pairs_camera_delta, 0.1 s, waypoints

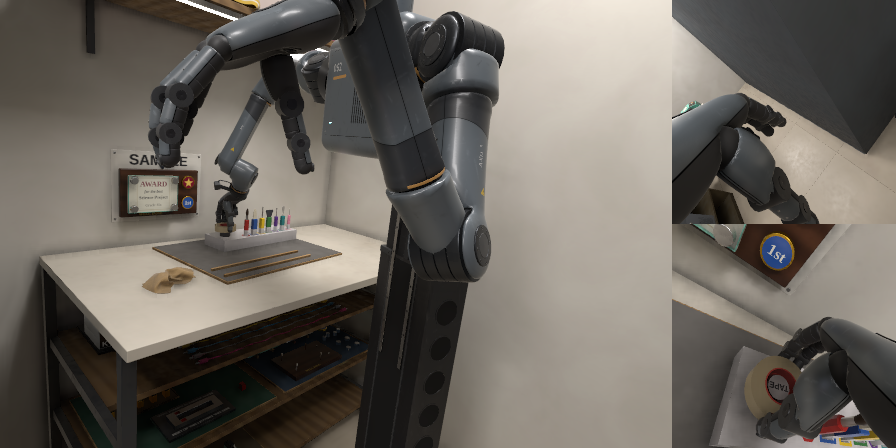R -384 4 1360, -11 97 20, -57 -22 79, 65, tips 17 4 124, 27 85 125, 6 85 125, -14 42 57. L -83 -61 341, -11 97 20, 89 1 46, 96, tips 17 13 122, 29 -106 123, 6 -107 125, -18 -107 121. Base. Camera 402, 11 -97 -20

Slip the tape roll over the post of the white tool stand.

R: position x=-1 y=+8 z=+2 rotation rx=-0.1 ry=+0.0 rz=+0.0 grip=-15 thumb thumb_x=+1 thumb_y=+11 thumb_z=+0 index index_x=+0 index_y=-5 index_z=+0 middle middle_x=+0 middle_y=-5 middle_z=-1 ring ring_x=+0 ring_y=-1 ring_z=+0 | L: position x=+0 y=+0 z=+0 rotation rx=-0.1 ry=+0.2 rz=-0.4 thumb thumb_x=+0 thumb_y=+0 thumb_z=+0 index index_x=+0 index_y=+0 index_z=+0 middle middle_x=+0 middle_y=+0 middle_z=+0 ring ring_x=+0 ring_y=+0 ring_z=+0 | base forward=+0 left=+0 turn_left=+0.0
